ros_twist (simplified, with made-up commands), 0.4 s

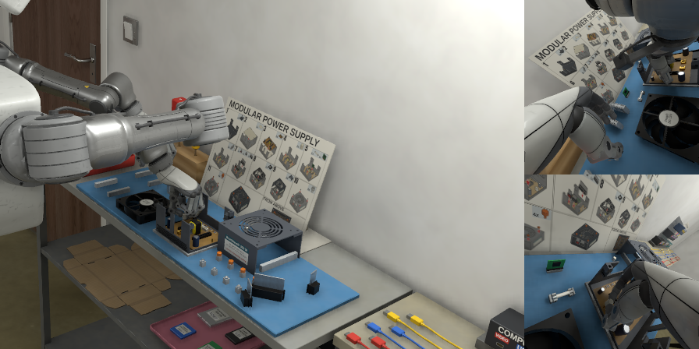R 597 56 39, 0 0 -100, 56 -83 0, 0, tips 18 39 122, 19 63 124, 7 48 71, -11 46 63. L 635 259 109, 0 0 -100, -78 63 0, 44, tips 14 -21 134, 25 -81 135, 7 -81 136, -11 -43 71. Base. Camera -435 -1270 922, 64 65 -41, 74 -67 9

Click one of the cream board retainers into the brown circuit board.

right_twist: {linear: {x: 0.000, y: -0.001, z: -0.010}, angular: {x: 0.00, y: 0.00, z: 0.00}}
right_gripper: {position: 0.000}
right_thumb: {thumb_x: 0.000, thumb_y: 0.000, thumb_z: 0.000}
right_index: {index_x: 0.000, index_y: 0.000, index_z: 0.000}
right_middle: {middle_x: 0.000, middle_y: 0.000, middle_z: 0.000}
right_ring: {ring_x: 0.000, ring_y: 0.000, ring_z: 0.000}
left_twist: {linear: {x: 0.000, y: 0.000, z: 0.000}, angular: {x: 0.00, y: 0.00, z: 0.00}}
left_gripper: {position: 0.044}
left_thumb: {thumb_x: 0.000, thumb_y: 0.000, thumb_z: 0.000}
left_index: {index_x: 0.000, index_y: 0.000, index_z: 0.000}
left_middle: {middle_x: 0.000, middle_y: 0.000, middle_z: 0.000}
left_ring: {ring_x: 0.000, ring_y: 0.000, ring_z: 0.000}
cmd_vel: {linear: {x: 0.000, y: 0.000}, angular: {z: 0.000}}
